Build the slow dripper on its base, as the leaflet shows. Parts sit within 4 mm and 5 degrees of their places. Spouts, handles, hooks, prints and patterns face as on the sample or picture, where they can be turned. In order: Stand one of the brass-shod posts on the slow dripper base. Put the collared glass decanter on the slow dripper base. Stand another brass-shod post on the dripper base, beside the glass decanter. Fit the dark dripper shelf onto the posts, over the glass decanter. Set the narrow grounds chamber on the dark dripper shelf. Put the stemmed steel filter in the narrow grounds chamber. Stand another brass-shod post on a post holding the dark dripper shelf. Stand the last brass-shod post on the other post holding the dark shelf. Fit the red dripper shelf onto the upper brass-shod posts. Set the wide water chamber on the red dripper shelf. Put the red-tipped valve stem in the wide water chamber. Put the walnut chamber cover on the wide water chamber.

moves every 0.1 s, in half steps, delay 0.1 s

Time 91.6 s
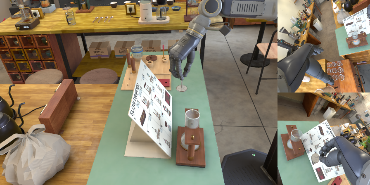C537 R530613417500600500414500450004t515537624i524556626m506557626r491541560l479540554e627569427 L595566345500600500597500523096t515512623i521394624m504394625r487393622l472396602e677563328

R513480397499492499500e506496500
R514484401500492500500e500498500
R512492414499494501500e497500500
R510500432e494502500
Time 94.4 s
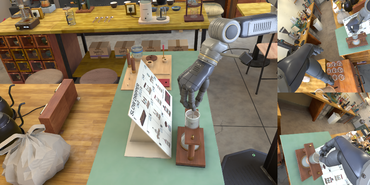C537 R533621389499600500417499444004t515537624i524556626m506557626r491541560l479540554e628575428 L595566345500600500597500523096t515512623i521394624m504394625r487393622l472396602e677562328

R500520503e494500500
R501514504e494504500
Re499508501
R503502503
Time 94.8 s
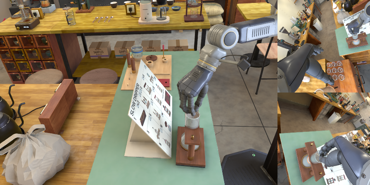C537 R533626389500600499417499444004t515537624i524556626m506556625r491541560l479540554e628576428 L595566345500600500597500523096t515512623i521394624m504394625r487393622l472396602e677562328

Rr499501499l500500499
Rt500507498i499496498
Rt500505499i499497499
Rt500502500i500499500m500499500r501500500
R500500503t500499500i500501500m500501500r501499501l500500501
Rt500498500i500502500m500502500
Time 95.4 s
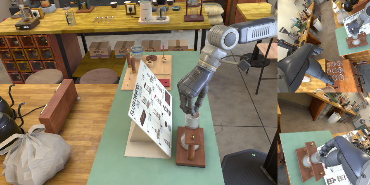C537 R533626389499600499417499444005t515536625i524556626m506557626r490542559l479540554e627577428 L595566345500600500597500523096t515512623i521394624m504394625r487393622l472396602e677562328

Rt500497500i500504500m500504500
Rt500496500i500505500m500505500
Rt500494500i500508500m500507500r500500502l500500502
Rr499500503
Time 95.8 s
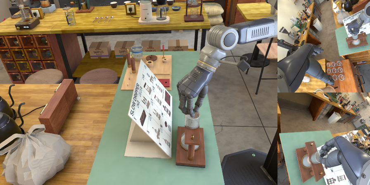C537 R532626389500600500417499444012t515533625i524559626m506560625r491541560l478540554e627577428 L595566345500600500597500523096t515512623i521394624m504394625r487393622l472396602e677562328

Rr499500503
Ri500501500l500500502
R501494504r500500502
R500484503r500500502
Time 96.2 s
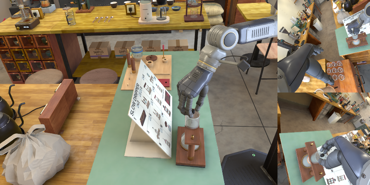C537 R533626389500600500417499444022t515528625i524565626m506566625r490541564l478540558e627577428 L595566345500600500597500523096t515512623i521394624m504394625r487393622l472396602e677562328

R500470506l501500501
R497456517r500499501
R491448534r500499501l500499501
R480452560500502500500l500499501e483470497
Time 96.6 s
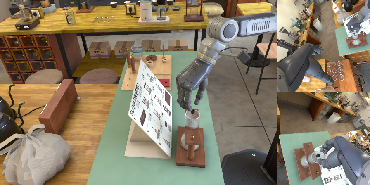C537 R532619391499600500417499444022t515528625i524565626m506566625r490540565l479540559e627574428 L595566345500600500597500523096t515512623i521394624m504394625r487393622l472396602e677562328

R471460583500504500500t500497500i500503500m500503500e479468498
R465468597500504500500t500496500i500504500m500504500
R462476599500504500500
R462484602501506499500e457484504
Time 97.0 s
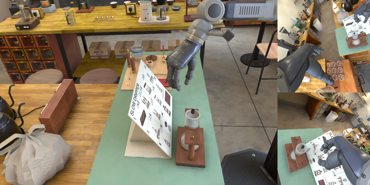C537 R525611408499600499415499447028t515525625i524569626m506569625r490540566l478539559e623568427 L595566345500600500597500523096t515512623i521394624m504394625r487393622l472396602e677562328

R463488604
R463492604500504500500
R463492601500506500500e442492514
R464494602e439486517
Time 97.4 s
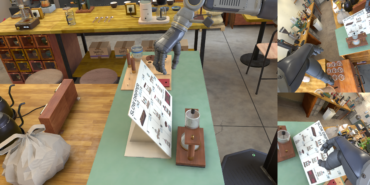C537 R515609433500600500413500450030t514524625i524569626m506569626r490540566l478539559e610565429 L595566345500600500597500523096t515512623i521394624m504394625r487393622l472396602e677562328

R463498604500504500500e437486521
R462500605500506500500
R462498602
R462500602500504500500e427498539
